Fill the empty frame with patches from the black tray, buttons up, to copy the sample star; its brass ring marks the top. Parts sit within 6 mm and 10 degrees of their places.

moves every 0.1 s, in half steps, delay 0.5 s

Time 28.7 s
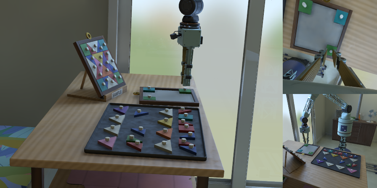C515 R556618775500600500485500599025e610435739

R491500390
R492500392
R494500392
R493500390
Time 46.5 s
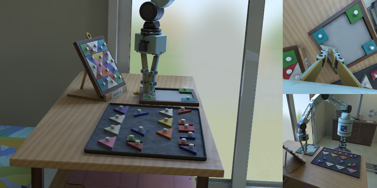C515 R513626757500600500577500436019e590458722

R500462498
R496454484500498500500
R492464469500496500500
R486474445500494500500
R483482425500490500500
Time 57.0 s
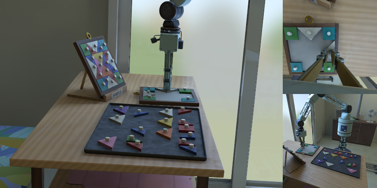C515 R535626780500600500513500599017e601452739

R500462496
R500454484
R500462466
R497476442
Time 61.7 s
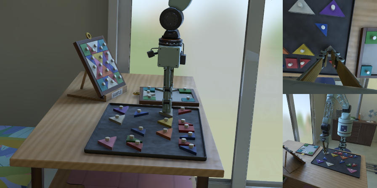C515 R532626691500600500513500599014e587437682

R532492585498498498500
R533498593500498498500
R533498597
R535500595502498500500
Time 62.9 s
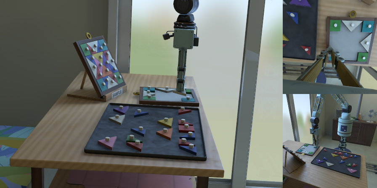C515 R549615736500600499509501600014e602427715

R512516531502498500500
R506512517
R503506508
hold
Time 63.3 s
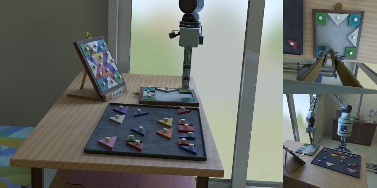C515 R555616753500600499508501600014e606429726

hold
R500510500
R500522500
R500528500
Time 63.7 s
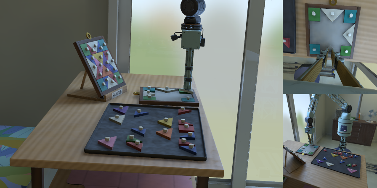C515 R557619758500600500507501600014e607431730

R500524500
R502518500
R504512500
R504506502
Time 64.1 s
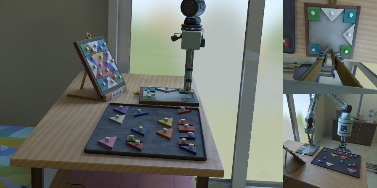C515 R557621758500600500507500600014e606433730

R500504502500500500511
hold
hold
hold
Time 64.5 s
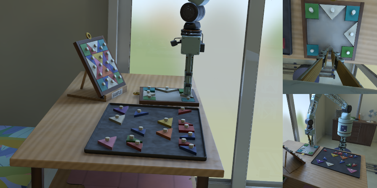C515 R557625758500600500507500600014e604436731

hold
hold
R500480500
R500462498
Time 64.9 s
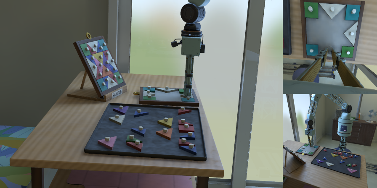C515 R557626758500600500507500600025e604436731

R492454487
R481464472
R465476454
R455482439
R443494426
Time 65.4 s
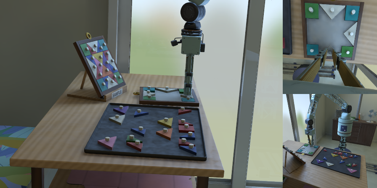C515 R557622758500600500507500600025e606433730

R438498418
R438500414
R438502414
R436500417
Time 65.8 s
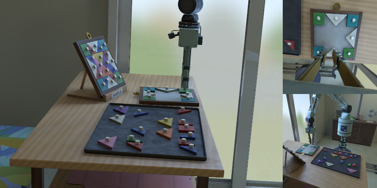C515 R550616749500600500507500600025e604429722

R436500417
R438500414
R436500415
R436502417
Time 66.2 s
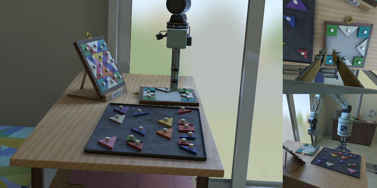C515 R537615731501600500507499600025e596432708

R436500417
R438500416
R438500416
R436500417
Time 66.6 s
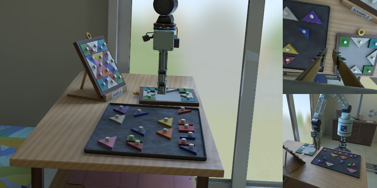C515 R523615713501600501507499600025e590435695

R436500417
R436502415
R438502416
R443502422
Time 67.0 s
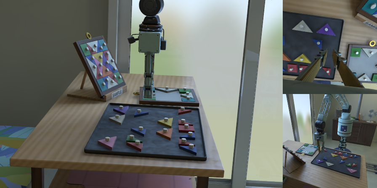C515 R510615695501600501507499600025e585441682

R450506431
R457510444
R467512459
R479510474
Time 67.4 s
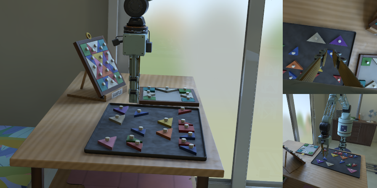C515 R496615677501600501507499600025e580449670

R488508485
R495504494
R498502498
hold
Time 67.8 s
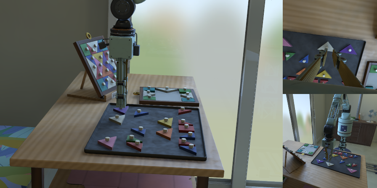C515 R487617664501600501507499600025e576457662

hold
R500516500
R500530500
R500538502
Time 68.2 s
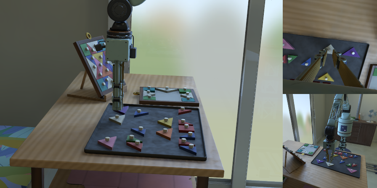C515 R485618662500600500507500600025e576458661

R500530502
R500522500
R500516500
R500506500
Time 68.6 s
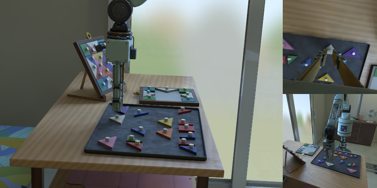C515 R485621662500600500507500600025e575461661

hold
hold
R500500500500500500485
hold
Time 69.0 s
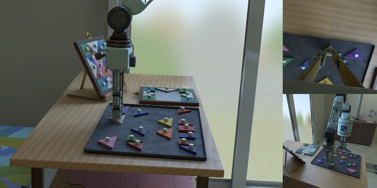C515 R485627662500600500507500600025e574464661

hold
hold
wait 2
R500500500500500500495
hold
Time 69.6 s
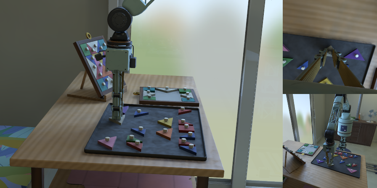C515 R485627662500600500507500600019e574465661

hold
R500476500
R502456502500502500500
R510446513500508500500
R519460528500516498500
R534470548500528498500
R546480567500538498500
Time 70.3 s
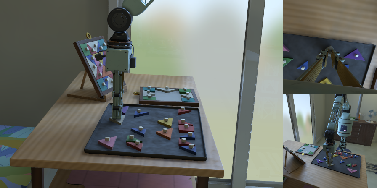C515 R485626662500600500507500600014e574463661

R553490580500544498500
R558496588500548498500
R563500589500552498500
R563500591500552498500
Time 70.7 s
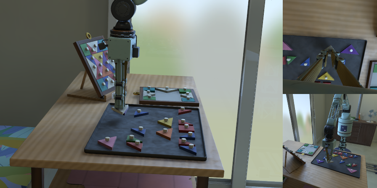C515 R489616668499600500520500598014e578453664

R561500592502550496500
R561500592502550496500
R561500590502552496500
R563498591502552498500
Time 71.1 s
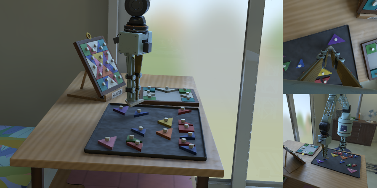C515 R502615686498600499553501585014e583444677

R563500591502550498500
R561502590502550498500
R556504582502548498500
R551508573502542498500
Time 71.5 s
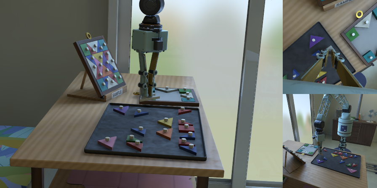C515 R515615706499600499581501558014e588438690

R539512560502532498500
R531516545502524498500
R519516528502516498500
R512510517502510498500
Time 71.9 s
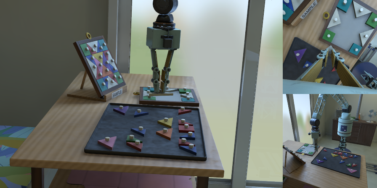C515 R528615725499600499597501524014e593434704

R505504507
R500502502
hold
hold
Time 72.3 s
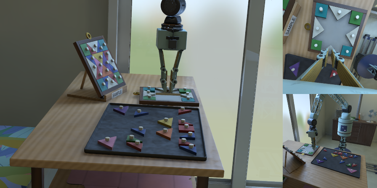C515 R535618735499600499600501505014e596435712

R500510500
R500522500
R500528500
R500524500500502502500
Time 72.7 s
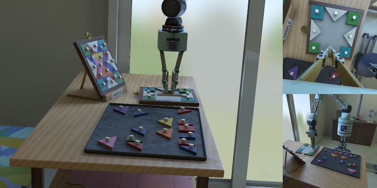C515 R535619736500600500600500503014e596436712

R500518498
R502512496
R502506496
R500504498500500500511
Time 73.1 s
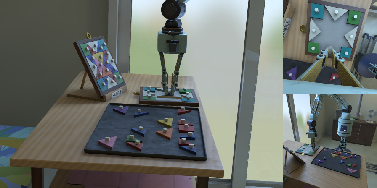C515 R535623736501600500600499503014e594439713

hold
hold
hold
hold
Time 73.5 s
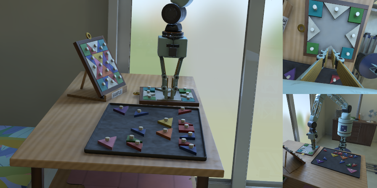C515 R536625736500600500600500502014e593440713

hold
R500480500
R500462498
R500454486
R502464468
R504474443
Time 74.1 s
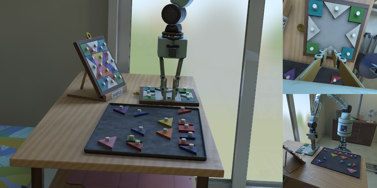C515 R535626736500600500600500502025e593441713

R506482425
R503494407
R505498399
R506500395
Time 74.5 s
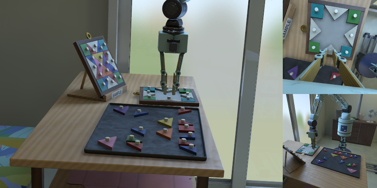C515 R535619734499600500600501502025e596434710

R506500397
R506500395
R506500395
R504500397
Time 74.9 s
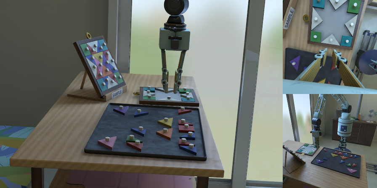C515 R536615716499600501600501502025e594429697

R504500397
R506500397
R506500395
R506500397
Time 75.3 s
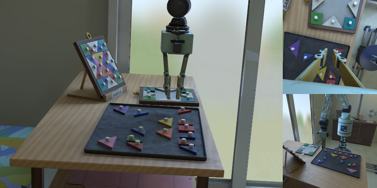C515 R538615694499600501600501502025e592426681

R506500397
R506500397
R506500395
R506500395
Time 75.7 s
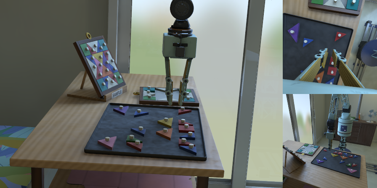C515 R539615671499600501600501502025e591425665

R504500395
R506500397
R506502397
R505504405
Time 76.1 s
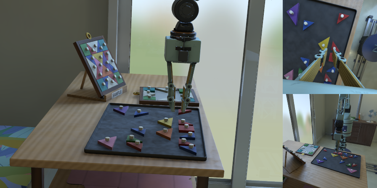C515 R540615649500600501600500502025e592424648

R504506415
R502508433
R502510449
R502510466
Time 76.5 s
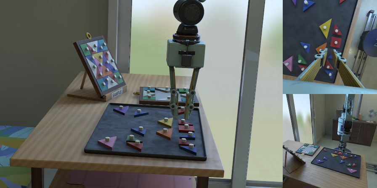C515 R541615626500600501600500502025e594425632

R500508480
R499504490
hold
hold
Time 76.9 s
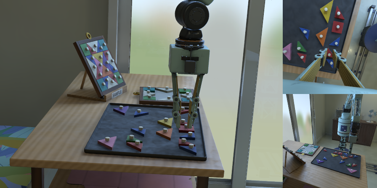C515 R542617609500600501600500502025e595427621

hold
R500514502
R500528502
R500538502
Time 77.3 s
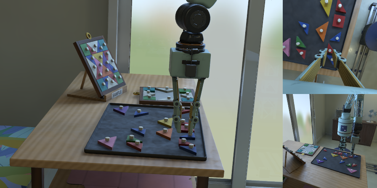C515 R542618605500600501600500502025e594429620

R500532500
R500522500
R500514500
R500506500
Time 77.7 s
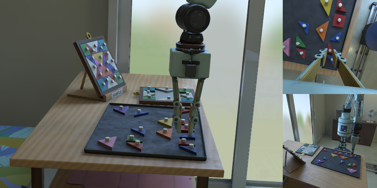C515 R542620605500600500600500502025e593431620

R500502500
R500500500500500500485
hold
hold
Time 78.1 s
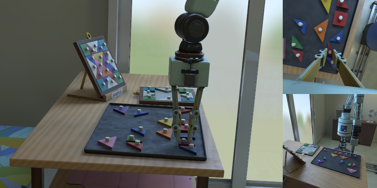C515 R542626606500600500600500502025e591435619

hold
hold
hold
R500500500500500500495
hold
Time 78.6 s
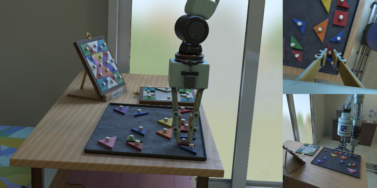C515 R542627606500600500600500502021e591435619

hold
R500478500
R500456502500498500500
R500448516500494500500
R494458533500490498500
R488470558500482498500
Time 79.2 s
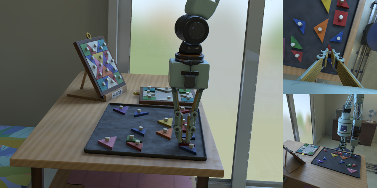C515 R542627606500600500600500502014e591435619

R487480576500476498500
R484490592500470500500
R484498603502466500500
R482500607502466500500
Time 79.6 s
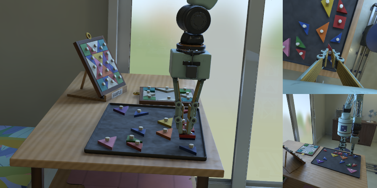C515 R542617609499600500600501506014e594427622

R482502605502466500500
R482500605502466500500
R482500605502466502500
R482500607504466502500
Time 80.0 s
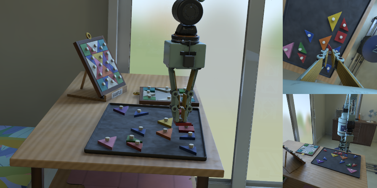C515 R539614628500600499596500528014e593425637

R484500607504466502500
R484500605502466500500
R482500605502466500500
R480500605502466502500
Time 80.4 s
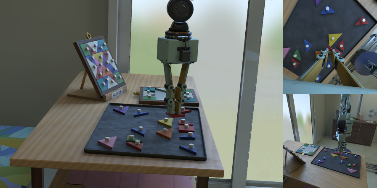C515 R535614650500600498586501551014e591426654

R482500605502466502500
R482500607502466502500
R484502607504466502500
R484500605504466502500
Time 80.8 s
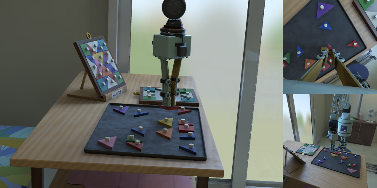C515 R531614673501600499569501572014e590428670

R482498605502466502500
R482500605502466502500
R482502607502466502500
R482502605504466502500
